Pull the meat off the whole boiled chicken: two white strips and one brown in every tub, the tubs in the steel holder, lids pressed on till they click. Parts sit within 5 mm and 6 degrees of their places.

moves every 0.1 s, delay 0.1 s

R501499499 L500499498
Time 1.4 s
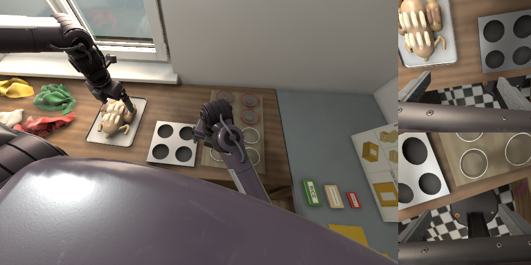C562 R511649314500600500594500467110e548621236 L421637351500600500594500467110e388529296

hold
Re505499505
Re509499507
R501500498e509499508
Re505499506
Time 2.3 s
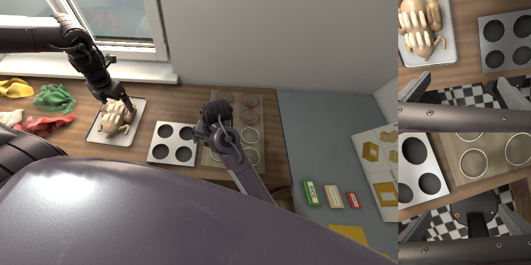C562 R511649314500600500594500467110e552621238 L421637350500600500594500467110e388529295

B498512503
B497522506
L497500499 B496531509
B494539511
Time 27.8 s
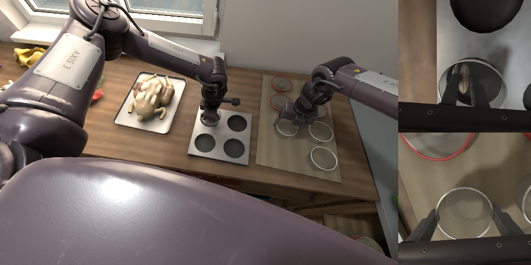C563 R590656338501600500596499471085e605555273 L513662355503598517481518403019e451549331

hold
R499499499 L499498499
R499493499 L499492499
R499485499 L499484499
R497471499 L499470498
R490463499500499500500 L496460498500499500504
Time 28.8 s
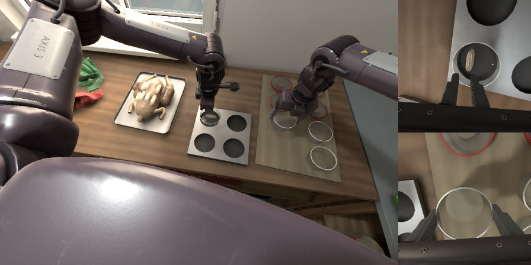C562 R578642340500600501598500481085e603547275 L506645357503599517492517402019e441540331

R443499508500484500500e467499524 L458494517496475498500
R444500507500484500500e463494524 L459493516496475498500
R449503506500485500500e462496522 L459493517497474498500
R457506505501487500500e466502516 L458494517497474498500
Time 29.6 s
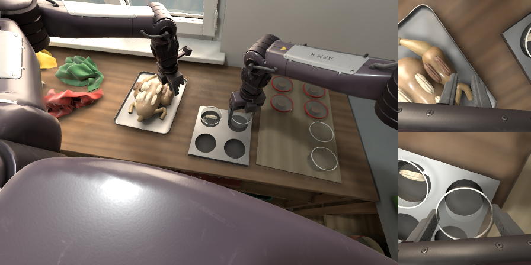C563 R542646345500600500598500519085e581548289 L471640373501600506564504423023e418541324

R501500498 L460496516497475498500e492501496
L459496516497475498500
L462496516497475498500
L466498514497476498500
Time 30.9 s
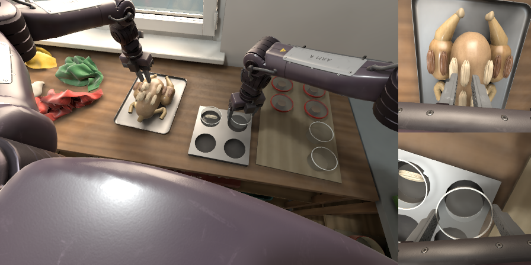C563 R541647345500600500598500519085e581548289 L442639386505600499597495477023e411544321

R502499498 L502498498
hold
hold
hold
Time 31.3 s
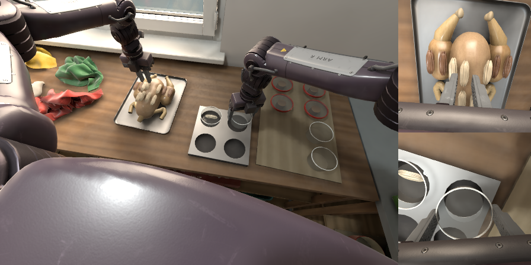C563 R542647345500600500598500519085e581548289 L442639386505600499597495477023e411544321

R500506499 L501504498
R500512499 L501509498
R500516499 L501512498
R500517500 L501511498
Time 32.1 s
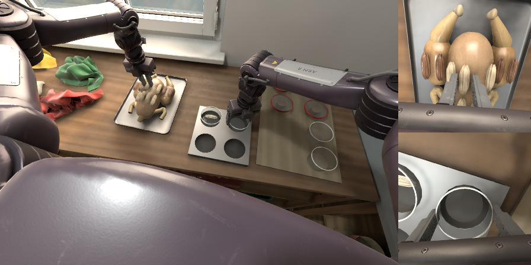C563 R541657346500600500598500519085e578554289 L443645385505600499597495477023e413547322

hold
hold
hold
hold
L501498498500500500495
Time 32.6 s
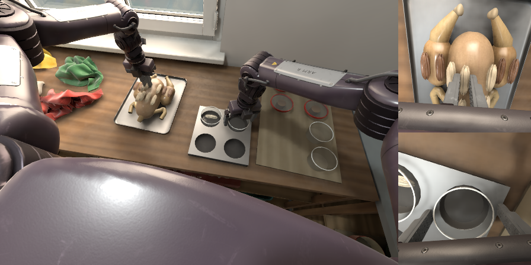C563 R542658346500600500598500519106e578555289 L442645385505600499597495477014e413547322

hold
L501496498
R500498498 L501492498
R500490498 L502483498
R501481498 L504480496500501500500
R503466498e504478500 L514481491500509500500
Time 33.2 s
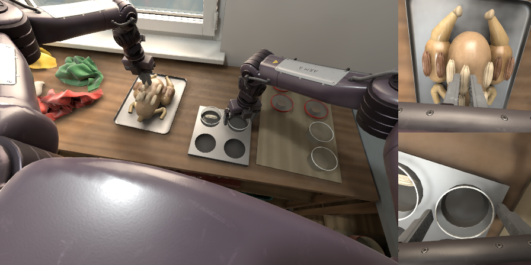C563 R542654345500600500598500519106e579553289 L443640385505600499597495477014e411545321

R507457494500501500504 L526487485499518499500
R525468484501507499500 L536494481498523499500
R545487473502514499500 L541500478498525499500e519496509
R555498468503518500500 L543501477498526499500
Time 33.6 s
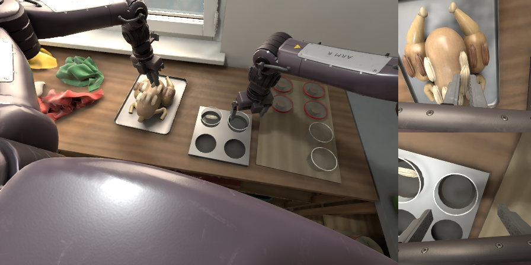C563 R552642340501600502600499508110e594545283 L458638378506600495585492447014e416543323

R556502466503518500500e547498465 L542500478498526499500
R554503466503517499500 L540502478498526499500
R553502467503517499500 L539504478498525498500
R554503467503517500500 L540505478498525498500
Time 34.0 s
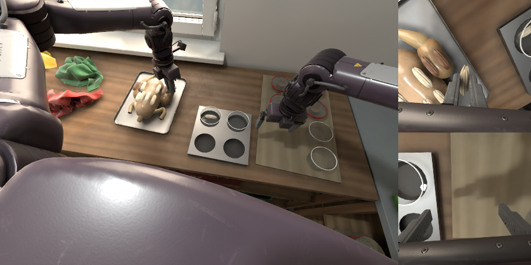C563 R572642327503600506599498484110e608543270 L473638370504599490561490422014e421541326

R555503466502517500500e530503453 L540505478498526499500e534499510
R556503466502517499500e525500455 L541506478499526499500e535498508
R555503467503518499500e520501454 L541506479499526498500
R551503469503517499500e516502454 L539506478498526499500
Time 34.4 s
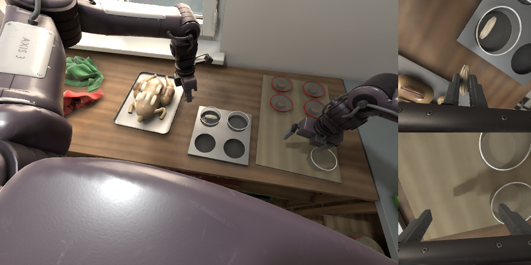C563 R597644313505599509591499459110e623545249 L491641361502599486526487404014e433541329

R546503471502515499500 L538506479498525499500
R533505480501511499500 L535508481498525498500
R519506489501506499500 L529509484498523498500
R507504496 L518512488499514499500
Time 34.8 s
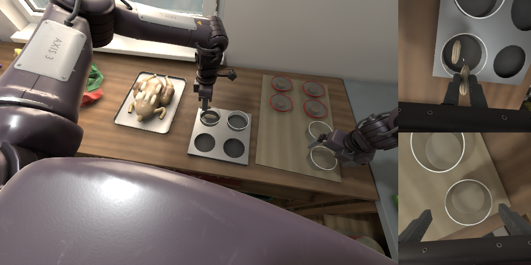C562 R614646304508599511581500442110e628546232 L507644353497599483487483402014e448542332

L508512493
L502508496
R498498499
hold
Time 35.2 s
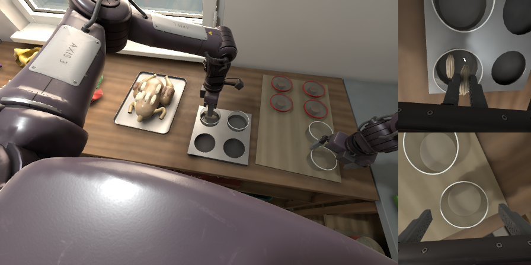C563 R615647303508599511581500441110e628546230 L511649350497598483480483404014e454545331

hold
hold
hold
R498499500 L497499500
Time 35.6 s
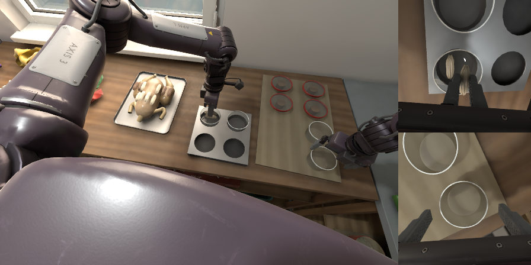C562 R615647303508599511581500441110e628546230 L511648350497598483480483404014e454545331

R497499501 L496499501
hold
hold
L499500499
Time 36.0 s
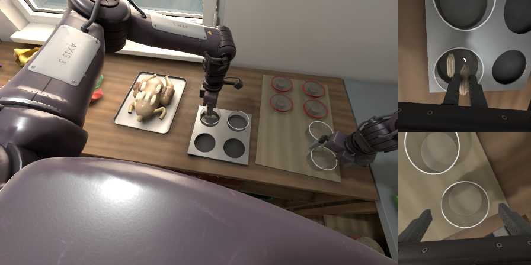C563 R615647303508599511581500441110e628546230 L510648351497599483480483404014e454545331

hold
R499500499 L499501498
R500504500 L498506497
R501510500 L498512496
R501515501 L499519495
R501517501 L499523494
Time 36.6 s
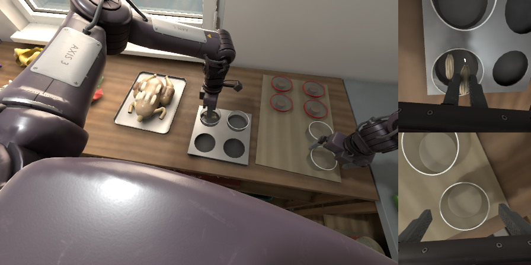C562 R616650303508599511581500441110e628548232 L510652350497599483480483404014e455548331

R501515501 L498522495e508511499
R500510500500500500470 L498516497
R499504500 L498510498
R498502499 L498506499500500500510
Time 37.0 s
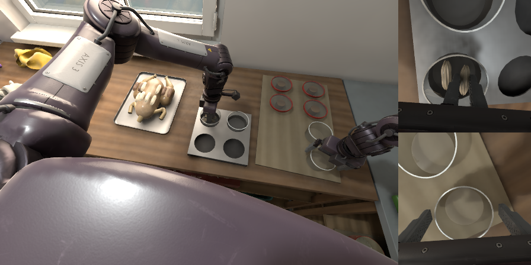C563 R616656304508599511581500441110e627550234 L510661348497598483480483404014e456551331

R499500500 L499502499500500500504
L499501499
hold
hold
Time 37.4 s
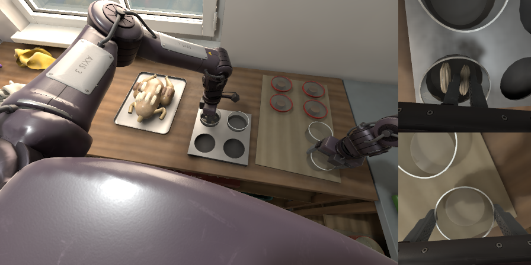C562 R616657304508599511581500441088e627550234 L510663348496598483480483404018e457553331

hold
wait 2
R499496499 L499497499
R499489499 L499490499
R497479500 L499480500
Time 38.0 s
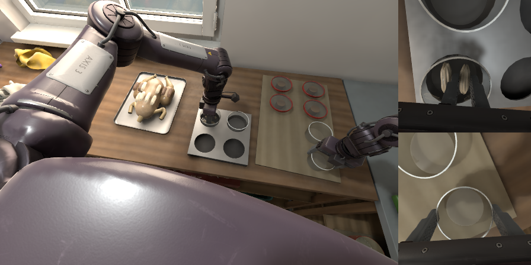C563 R616656304508599511581500441086e627549233 L510662348496598483480483404018e456552331

R491467500500498500500 L498466501
R480463502500495500500 L494459503500497500503
R460476506500489500500e496490517 L482465509500490500500
R444491510500485500500e493492530 L468478515500483500500
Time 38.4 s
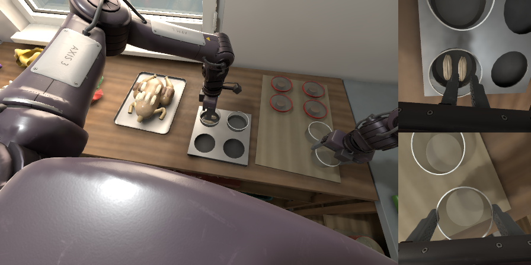C562 R610643305507599512584501446086e627545234 L508648350497599483484483403018e449544332

R437498511499483499500 L458487520499477499500
R436499510499483500500 L455492522499474499500e463499496
R437499510500483501500 L454493522499473500500e464499495
R438499509501483501500 L455492521499474500500e466499493
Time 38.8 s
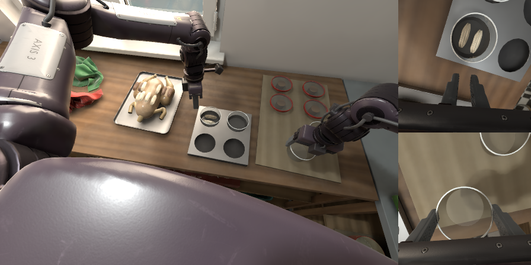C563 R587642309505599513594499466086e624544246 L493643357503598483513482403018e436542330

R438500509501483500500 L454493521499474499500e468501491
R438500509500483500500 L454494522500474500500e472503491
R438498510500483500500 L454493523500474500500e476503491
R438499510500483500500 L454496522499474500500e479502492
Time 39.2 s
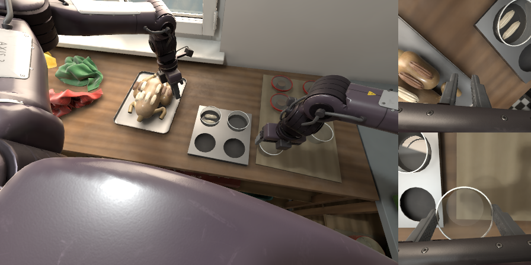C563 R557642314501599514600500494086e610544269 L471639369511598485555481418021e418543325

R439500509500483501500 L455496522499474500500
R439499510500483501500 L456496522500474500500
R440499509500483500500e454502531 L455496522500473500500
R440500509501483500500e452501527 L457497522500474500500
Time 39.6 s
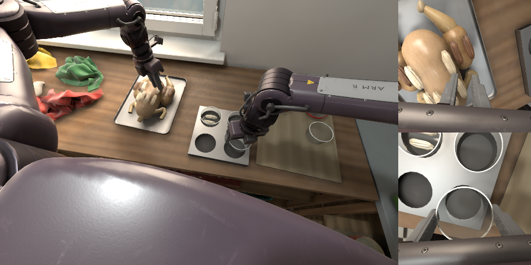C563 R533642318498599513599500517086e597546280 L454638377517598489579480442021e412544321

R444502509501483500500e452502522 L462501519500476500500
R453506507500486501500 L470505515500480500500
R472510505500492501500 L484509508500489500500
R490512502 L496512502
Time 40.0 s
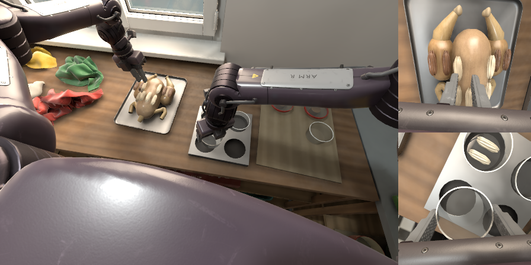C563 R507644322494599512591500542086e575548291 L436639387521598495595479477021e410547320

R499507500 L501507499
hold
hold
hold
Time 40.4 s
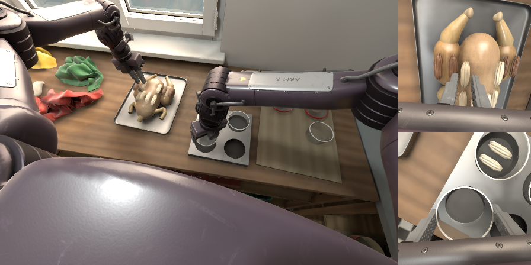C563 R506647323494599512590500543086e574549291 L436643387520598495595479477021e410548320

hold
R501500499 L501499499500499500500
R502500498 L503498498
R503500498 L503498497
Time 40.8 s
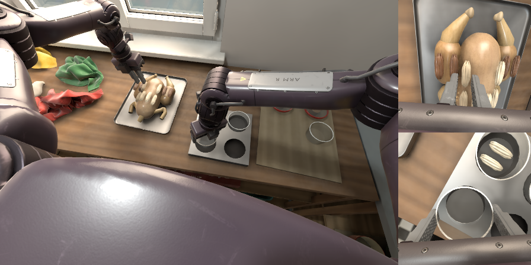C563 R506647323494599512591500543086e574549291 L436643387520598495595479478021e410548320

hold
hold
hold
R500505498 L502504498
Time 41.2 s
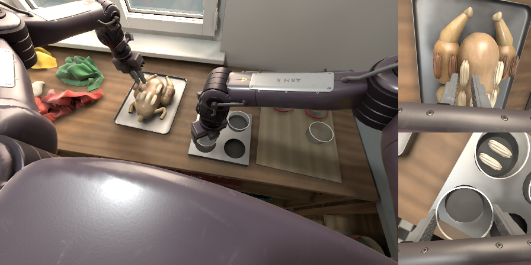C563 R506647323494599512591500542086e574549291 L436642387520598495595479478021e410548320

R501512497 L503508497
R501517497 L503510497
R501518498 L503510497
R500516498501500500500 L502507498
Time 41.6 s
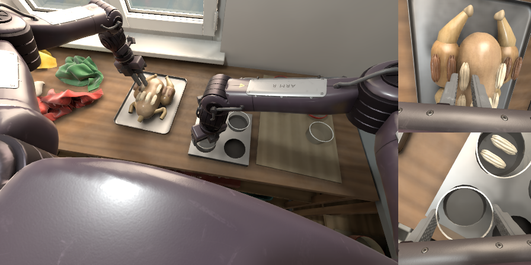C563 R506654322494599512591500542086e574554291 L437647387520598495595479478021e411550321

R500512498501500500520 L501504498500500500488
R500507499 L501502498
hold
R501500499
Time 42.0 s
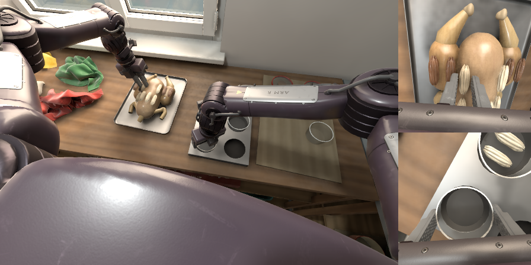C563 R506658322494599513591500542086e573556291 L437648387520598495595479478018e411551321

hold
hold
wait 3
L501497498
R500498499 L501493498
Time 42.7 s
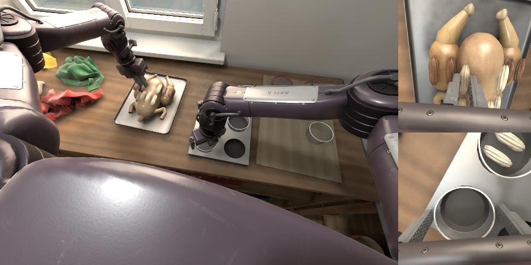C563 R506658322494599513591500542106e573556291 L437648387520598495595479478014e411551321

R500490499e499491501 L501484498
R501480498 L503476497501501500500
R504466498 L514474492501506500500
R510457499500502500504 L528477486500512500500
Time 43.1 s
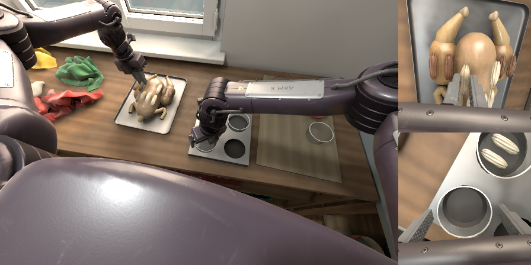C563 R507650322494599513591500542106e575551291 L440640386520598495594479474014e409547319

R532468501499508500500 L544486481500518501500e513490507
R554487503497513500500 L553496477500522501500e518493510
R565498504497515500500e541496482 L557501476500523501500e521497512
R566501504498516500500e541496478 L557502476500523500500e525499513
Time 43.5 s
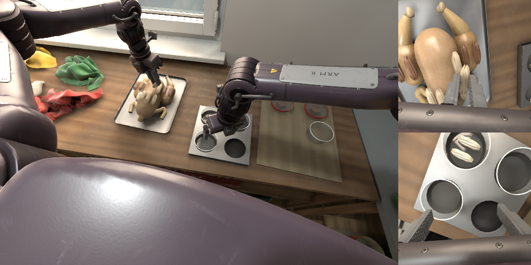C563 R526641324496599511596501527110e590545285 L461637377517598490582481446014e414543322

R564502503498516500500e538497477 L555502475500523500500e529498513
R564503503497515500500e534500475 L554504475500523500500e533500514
R565501504497515500500e528501476 L554504476501523500500e538499513
R565502504498516500500e526500476 L555505476501523500500
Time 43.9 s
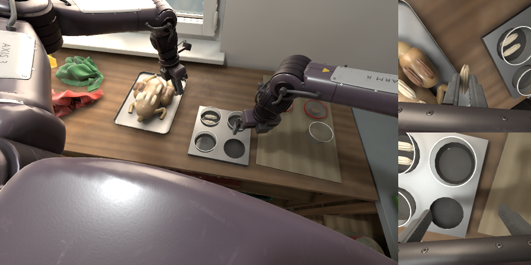C563 R551642326498600508600502506110e602545276 L482639368513598485562481424014e423543327

R565502503498516500500e520500479 L556504476501524500500
R565502503498515500500e518500480 L555504476500524500500
R565501503498515500500e514501483 L554505477500523500500
R564501504498515500500e509503488 L554504477501523500500
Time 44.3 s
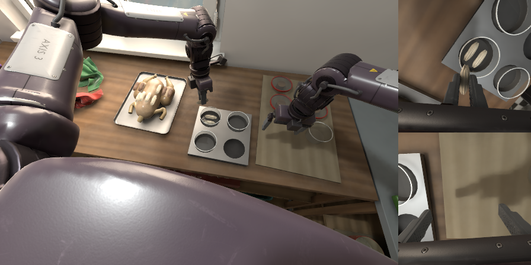C563 R583644328499600505598502480110e614545264 L509642357506598482527481405014e447543331

R564501504498516499500e505502493 L554505476501523500500
R563501504498516499500 L553504477501523500500
R561501504498515500500 L550507478501523500500
R555503502498514500500 L543508481501521500500
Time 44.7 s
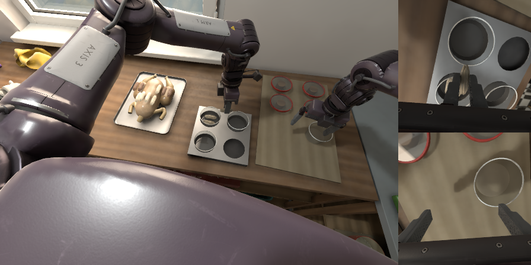C563 R611645331499600502590501457110e616546261 L532644348499598482492482402014e472545327

R538504501498510499500 L528510487501512500500
R520506501499505499500 L511511492
R507503501 L501507496500500499500
hold
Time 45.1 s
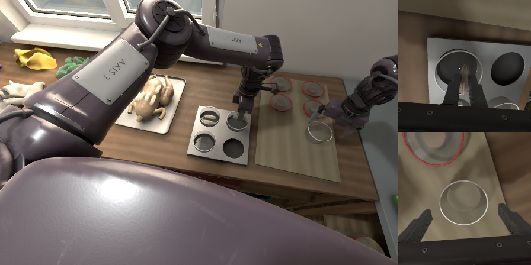C563 R622647332500600500586500448110e614548263 L540649344496599483481483403014e481548323

hold
hold
L499500499
L498500499
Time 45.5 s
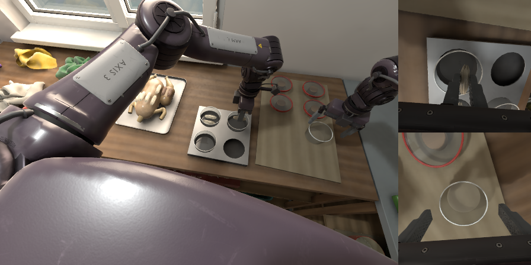C563 R623647332500600500586500448110e614548263 L541649344497599483481483403014e482548323

R497499499 L497500499
R496498499 L495500500
R497498499
hold
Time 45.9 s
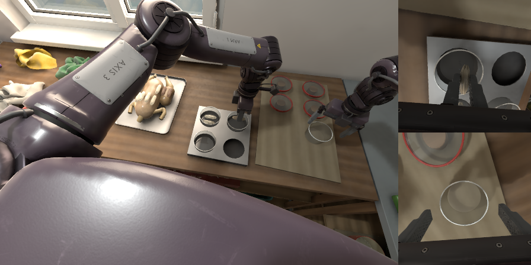C563 R622647332500600500586500448110e615548263 L540649344497599483482483403014e481548323

hold
R499504499 L499505497
R499510500 L498511495
R499516500 L498518494
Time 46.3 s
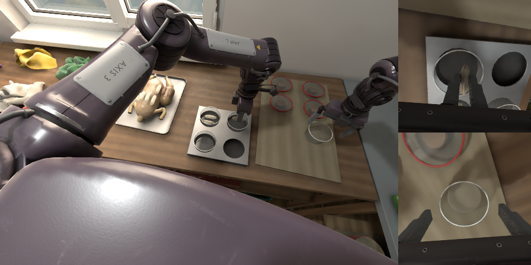C563 R622649332500600500586500448110e614550263 L540652344497598483481483403014e481550323

R499518500 L498522495
R499516499 L497522495
R499511499500500500470 L498517497
R498506499 L499510498
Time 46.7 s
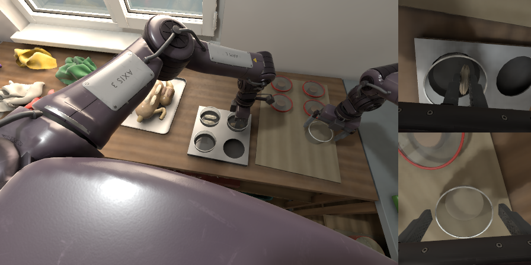C563 R622656332500600500586500448110e613553265 L539660342497598483482483403014e482555322

L498506498500501500510
L498503499500500500504
hold
R499499499 L498500499
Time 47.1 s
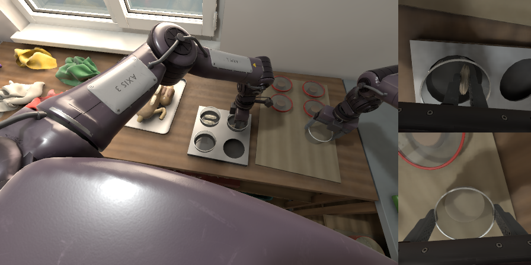C563 R622657332500600500586500449088e612554265 L540663342497598483481483403018e483557322

hold
hold
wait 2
R499497499 L498498499
R499490498e498493502 L498491499
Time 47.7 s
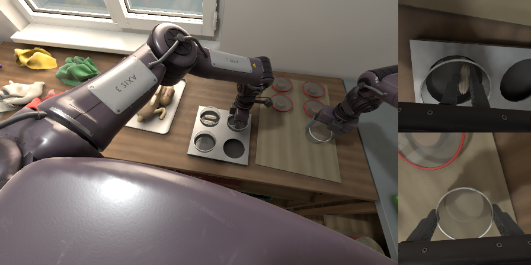C563 R622657332500600500586500449085e612554265 L540663342497598483481483403018e483557322

R497481498 L498481499
R490468498500498500500 L497466500
R479461496500496500500 L493457502500499500500
R461472492500491500500 L474464510501491500500e473476512
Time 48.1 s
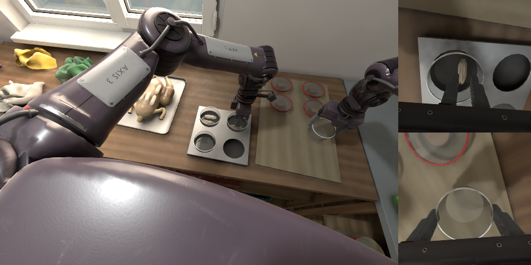C563 R619647332500600500587500450085e614549263 L539652342497599483482483403018e481552323

R444490489500487500500 L455479518501482501500e457484516
R435499489500485500500 L445490524501478501500e449493515
R434500489499485500500 L442494524501477501500e448497510
R436497489500485500500 L443492525502477501500
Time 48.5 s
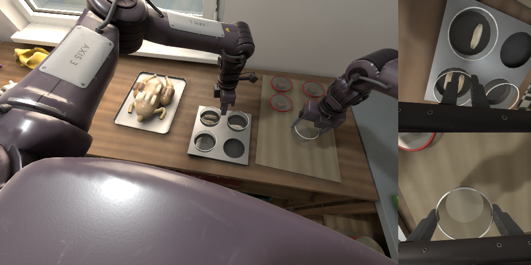C563 R596642328500600501595500468085e616545261 L520644351500599485508485401018e462544330

R436499487500485500500e486498518 L443494523502477501500
R436500487500485500500e482498522 L443495523501477501500
R436499489500484501500 L442495524501477501500
R436500489500484501500 L442495524502477502500
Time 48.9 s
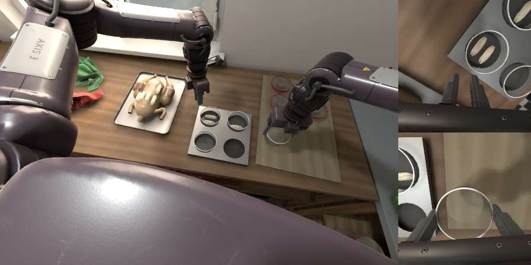C563 R568642323501600500600499491085e611544268 L496642362504599488542487410018e440543331

R437500488500485500500 L443494524502478502500
R440502489500485500500e468503527 L443495524501478501500
R447505490500486500500e467503525 L443495524502477501500e475499491
R466510492500491500500 L443496524502477501500e481499492
